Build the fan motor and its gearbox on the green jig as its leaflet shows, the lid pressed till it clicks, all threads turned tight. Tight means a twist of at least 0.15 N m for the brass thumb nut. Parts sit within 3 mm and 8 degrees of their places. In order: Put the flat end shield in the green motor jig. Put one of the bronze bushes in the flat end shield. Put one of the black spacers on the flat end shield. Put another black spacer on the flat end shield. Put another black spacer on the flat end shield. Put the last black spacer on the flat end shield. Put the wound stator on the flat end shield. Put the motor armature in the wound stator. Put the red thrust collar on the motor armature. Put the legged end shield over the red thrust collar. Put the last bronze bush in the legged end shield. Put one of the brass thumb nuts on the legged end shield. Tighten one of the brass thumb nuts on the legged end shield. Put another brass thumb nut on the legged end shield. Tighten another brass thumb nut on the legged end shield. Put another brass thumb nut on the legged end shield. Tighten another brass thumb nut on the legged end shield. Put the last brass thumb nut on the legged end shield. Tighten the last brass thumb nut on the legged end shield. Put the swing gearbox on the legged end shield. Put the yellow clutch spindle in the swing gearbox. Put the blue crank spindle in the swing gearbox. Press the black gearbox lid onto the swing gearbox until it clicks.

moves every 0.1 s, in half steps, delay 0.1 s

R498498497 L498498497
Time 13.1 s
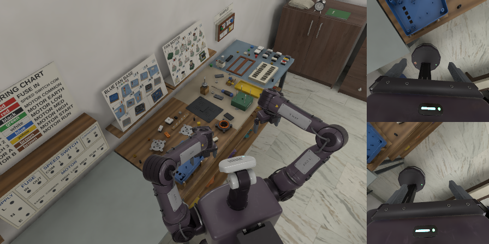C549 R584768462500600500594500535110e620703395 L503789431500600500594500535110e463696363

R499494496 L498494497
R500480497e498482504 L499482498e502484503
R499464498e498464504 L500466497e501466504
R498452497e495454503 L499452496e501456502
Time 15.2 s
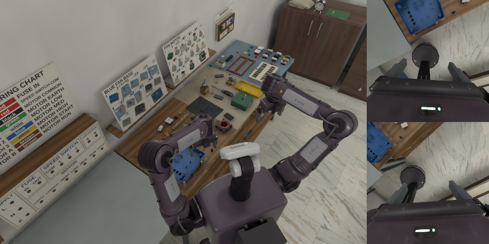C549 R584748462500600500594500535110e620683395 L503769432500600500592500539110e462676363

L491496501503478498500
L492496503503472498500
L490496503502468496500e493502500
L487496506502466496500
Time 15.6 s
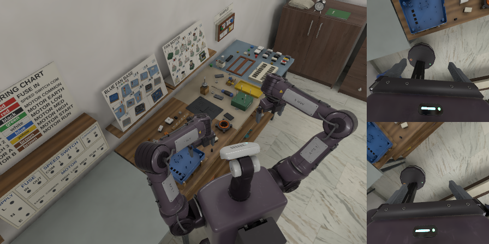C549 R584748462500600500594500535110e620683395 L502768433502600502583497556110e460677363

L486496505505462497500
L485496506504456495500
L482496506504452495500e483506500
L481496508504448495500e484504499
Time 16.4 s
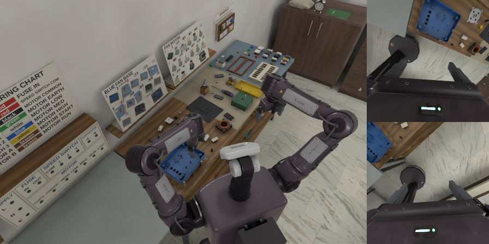C549 R584748462500600500594500535110e620683395 L494767438507599510522489597110e450679362

L471498508503434490500e474510499
L469498508502430489500e473512500
L469500508501428487500e473514500
L467500506500424486500e472514498
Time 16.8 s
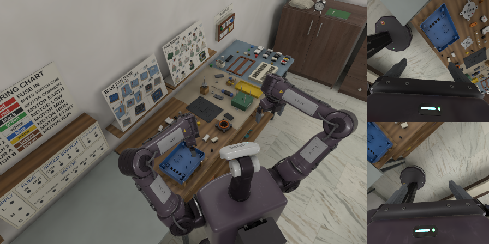C549 R584748462500600500594500535110e620683395 L488767440508599515470488595110e444682361

L465500505500422486500e472516498
L463502507500422486500e470516496
L462504505500420486500e470518496
L461504503498418484500e470518496
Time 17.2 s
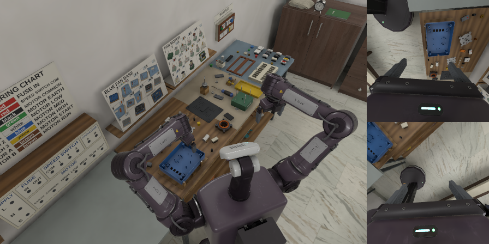C549 R584748462500600500594500535110e620683395 L480768443509598519421495561110e437686360

L460504502499418481500e471518494
L458506500499416481500e471520494
L457508498497414482500e472522495
L456510497497414482500e474522494
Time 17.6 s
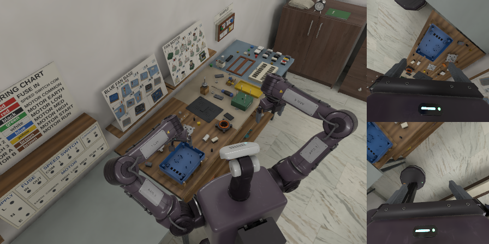C549 R584748462500600500594500535110e620683395 L471769444509597523400509502110e431690358

L456510497499414481500e473522492
L457512494498416480500e473522492
L457514491496416481500e475522493
L456514490496416481500e478522493
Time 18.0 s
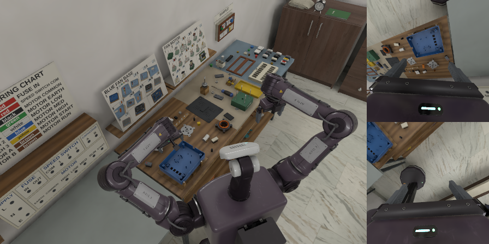C549 R584748462500600500594500535110e620683395 L463771443507596526417521448110e426694356

L457514491498416480500e477524492
L457516488498416480500e477524492
L458518486497418482500e480524492
L460518485497420482500e481522494
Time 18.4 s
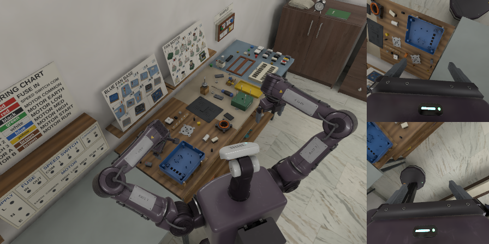C549 R584748462500600500594500535110e620683395 L452775442505596527477528407110e419700353

L461518483497422482500e481524491
L461518483497424482500e481524491
L463518482498426484500e484522492
L464518481498428484500
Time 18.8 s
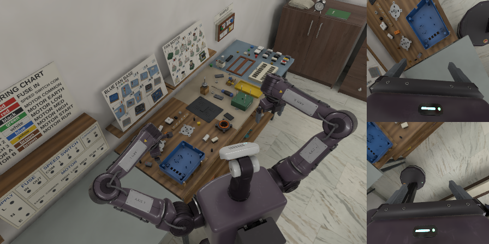C549 R584748462500600500594500535110e620683395 L444779439502596527529525408110e416705351

L468520479497432485500
L469518480498434487500
L470518482499436488500
L473518480499440488500
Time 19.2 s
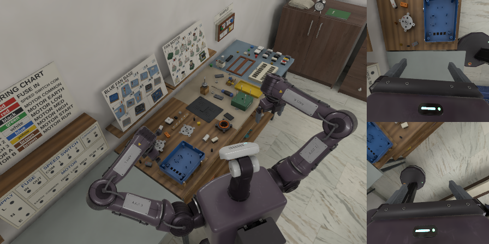C549 R584748462500600500594500535110e620683395 L436784435498597525579517441110e411711347

L475516479499442488500e493512490
L475516479499446491500
L477514482500450493500
L482514481500454493500
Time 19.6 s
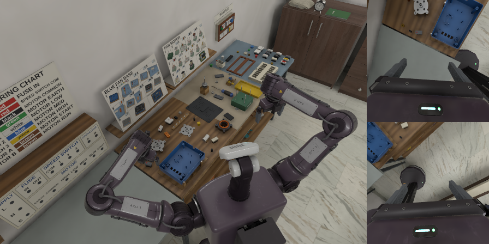C549 R584748462500600500594500535110e620683395 L430788431496597523597510479110e409714345

L483512483500458493500
L484510484500462493500
L487510485500466493500
L487510485499468496500
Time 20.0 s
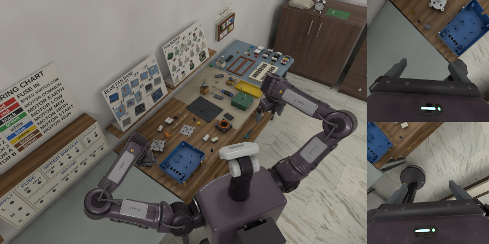C549 R584748462500600500594500535110e620683395 L426791428494598521599504510110e408718343

L491508487500472497500
L493506490500478497500
L493504490500484497500
L494502492500488497500
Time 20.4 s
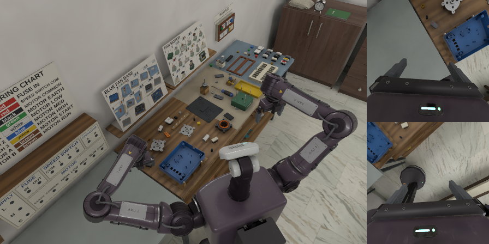C549 R584748462500600500594500535110e620683395 L424793426493598520596501528110e407719342

L498502494499490498500
hold
hold
L500498497
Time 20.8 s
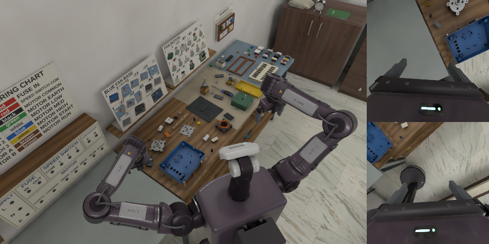C549 R584748462500600500594500535110e620683395 L423794425493598519594500535110e407720342

hold
hold
R503498498
R509498499501502502500
R516498501502504503500
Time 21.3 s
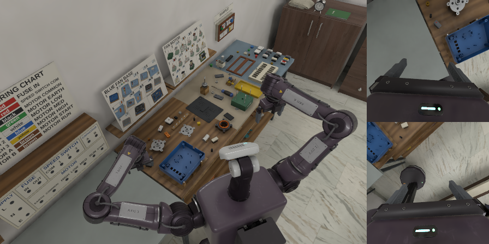C549 R584747462500600500594500535110e621683395 L423794425493598519594500535110e407720341

R523498501503506505500
R528496502506506505500
R536496502506508505500e522510482
R540498501506510508500e525514480
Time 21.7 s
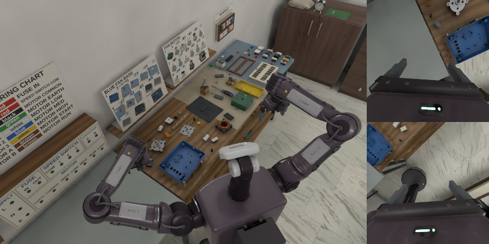C549 R589747463496600503595502531110e626685392 L423794425493598519594500535110e407720341

R543500502505512511500e531520481
R547504501506512513500e537526479
R549508500506512513500e538530478
R549514500506512513500e541536478
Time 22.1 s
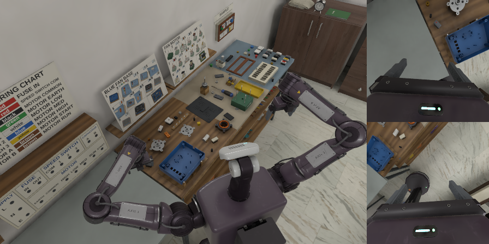C549 R599748463488599509597509522110e634691386 L423794425493598519594500535110e407720341

R546520499506510515500e542542480
R542524500507510517500e543548482
R536530502506510518500
R530536501504508517500
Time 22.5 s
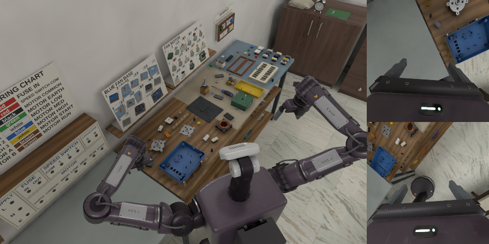C549 R608752464477596515597521515110e644702381 L423794425493598519594500535110e407720341

R522542504503506518500
R509546506504504519500e538568502
R496548508504502519500e537576508
R485550510503498518500e530574515
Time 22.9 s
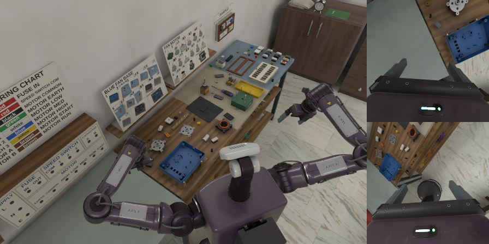C549 R612761465466592518594533512110e650713380 L423793425493598519594500535110e407720342

R474550511503496518500e523572523
R459548515503492515500e519570531
R448544517502490513500e513566540
R440542516501490512500e507560544
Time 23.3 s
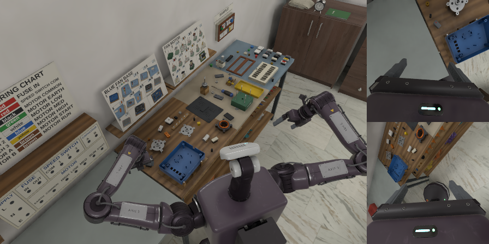C549 R605773469452586519587545517110e656732386 L423793425493598519594500535110e407720342

R430540513500488510500e500554552
R424538510499488506500e494546558
R421534507497488502500e487538565
R419532503497488500500e483528566
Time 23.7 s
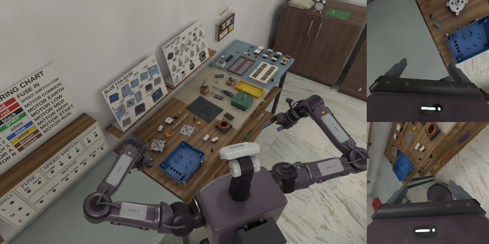C549 R590783472445583513583551524110e656742398 L423793425493598519594500535110e407720342

R421530500497490495500e479516567
R426528496496490491500
R435524495496490488500
R444522493500492486500e470490561 Le502498503
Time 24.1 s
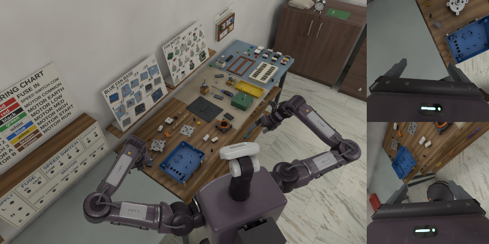C549 R573789473448586506583548530110e651745412 L423793425493598519594500535110e407720341

R453516496503492483500e470478551
R460512499505494479500e465466552
R472512498505496477500e466464546
R483510500507496478500e469464536
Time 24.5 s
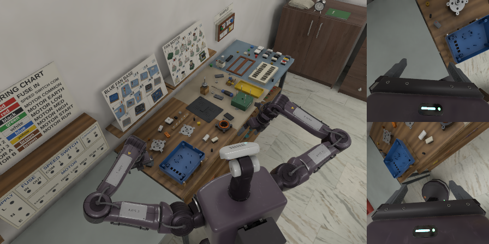C549 R563793473461592505587536534110e644739422 L423794425493598519594500535110e407720341

R491506504508498480500e472464530
R497502507509500481500e473462524
R505500507509500481500e474460519
R509498509509502481500e476460515
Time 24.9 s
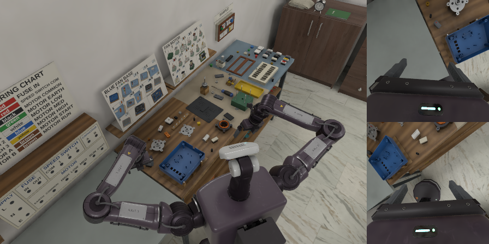C549 R562795475475596509591520537110e639731427 L423793425493598519594500535110e407720341

R510498510510502483500e479468512
R511496509510502486500e481472508
R512494506506502488500e485474506
R511494505506502491500e486478505
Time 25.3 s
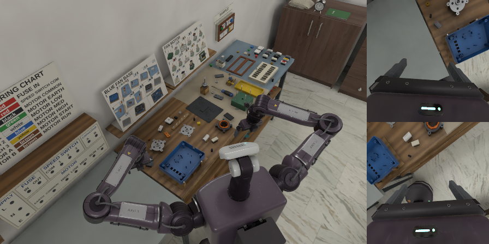C549 R564794477487598516593506536110e636724429 L423794425493598519594500535110e407720341

R511496505505502494500e488482504
R508496504504502495500
hold
hold
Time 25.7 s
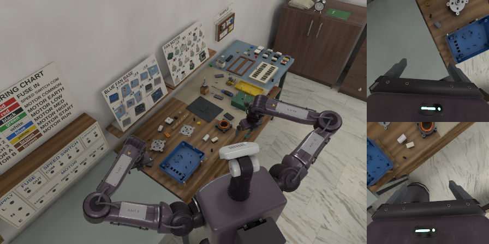C549 R566794479492598519594501535110e635722429 L423793425493598519594500535110e407720341

hold
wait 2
R502498496
R503498493
hold
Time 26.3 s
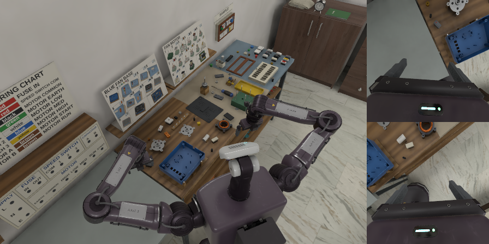C549 R566793478492598519594500535110e635722429 L423794425493598519594500535110e407720341

hold
hold
B502497503
B506489511
B511480522
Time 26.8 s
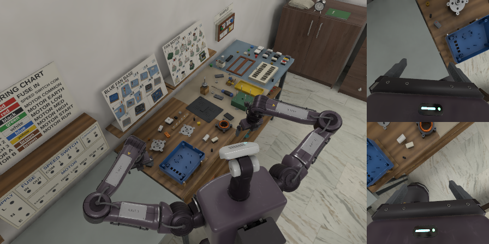C549 R565793478492598519594500535110e635722429 L423794425493598519594500535110e407720341

R506502505500500500500 B517471532
B522462541
B527455549
B530450554
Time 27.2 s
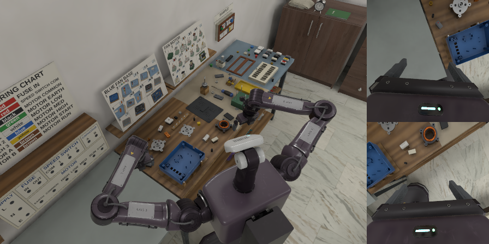C549 R561793494491598518589500546110e635722457 L425794425491598518589500545110e421720341

B532447558
B534445562
B535445563
B535445561
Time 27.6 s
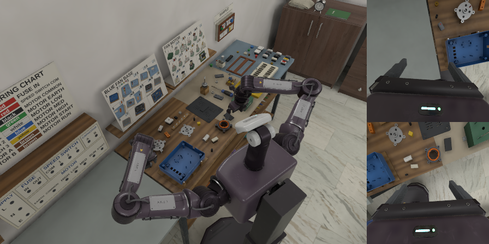C549 R549793519487598516579500561110e628722496 L428793426488598516579500561110e440720342

B533447558
B530451554
R501498494 B526457548
B522464541
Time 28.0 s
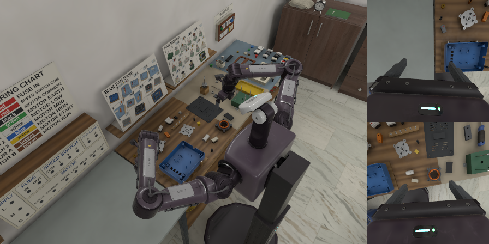C549 R535794541485598514568500574110e617722530 L431793428485598514568500574110e456720346

B517471532
L500500493 B511480522
B505489512
hold
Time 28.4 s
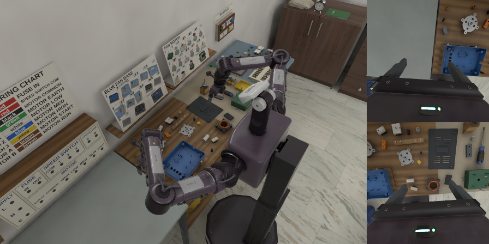C549 R525794550484598512561500579110e610722544 L432794429484598512561500579110e464720348

hold
hold
hold
hold
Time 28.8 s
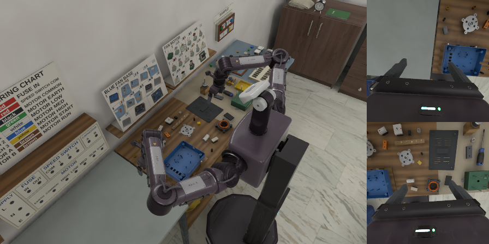C549 R525793549483598513561500580110e610722544 L433793428484598513561500579110e463720349

hold
hold
hold
hold
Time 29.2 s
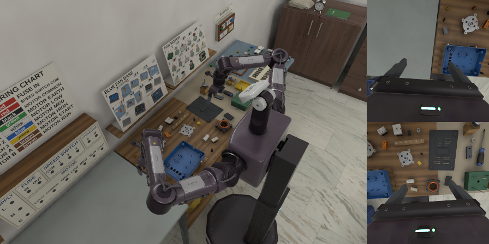C549 R525794549484598512561500580110e610722544 L432794428484598512561500579110e463720349

hold
R493508497500500500460
R482520496500500500460
R465536493499500498460
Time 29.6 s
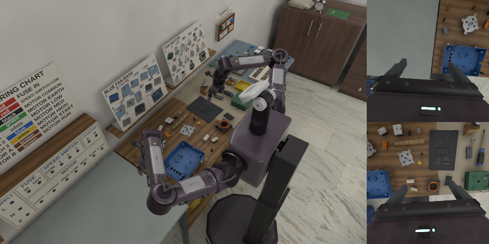C549 R525794549483598512561500580110e609722544 L433793428484598512561500579110e463720349

R450548489498500497500
R440560484497500495500
R434566483495500493460
R434568483494502492460e396506495
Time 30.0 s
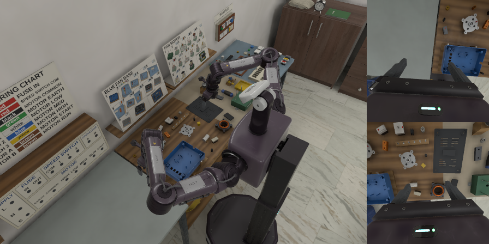C549 R512807547487599510561500579076e590721546 L432794428484598512561500579110e463720349

R434568483494502492469e397512490
R434568483494500495500e398522484
R434568483494500495500e400536480
R434568486494500492500e403556478
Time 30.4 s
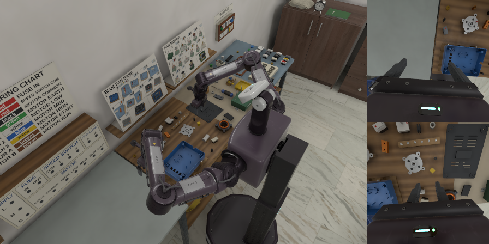C549 R497822544494600505561500579038e568726543 L432794428484598512561500579110e463720349

R437568484494500492500e406564471
R449570487495502493500e421558468
R463568489e439548470
R482560496499500498500
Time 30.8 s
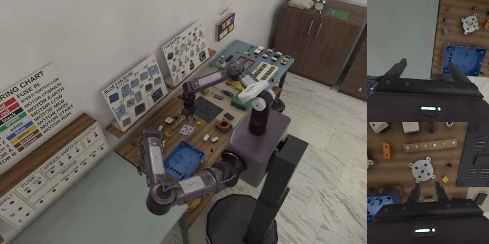C549 R484838541500600501562500578038e551738537 L432794428484598512561500579110e464720349

R494548499
R500536500
R503524500
R503510500
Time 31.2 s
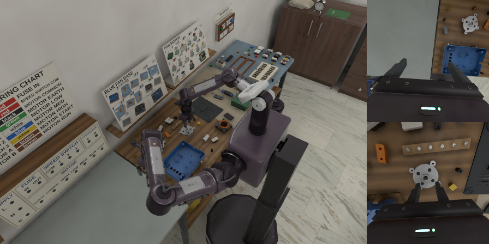C549 R482847540501600500562500578038e548743535 L432794428484598512561500579110e464720349

hold
hold
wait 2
R504498502
hold
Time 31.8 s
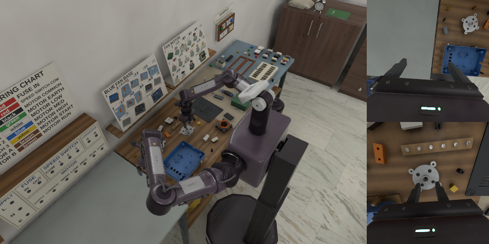C549 R482849540500600500562500578038e548744535 L432794428484598512561500579110e464720349

R504498502
hold
hold
hold
R498514497
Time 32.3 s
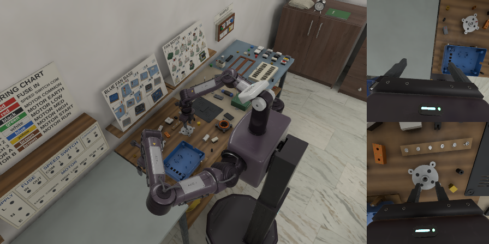C549 R482849541500600500562500578038e548744535 L432794428484598512561500579110e464720349

R494528495498500501500
R494538495
R496538498
R500532497
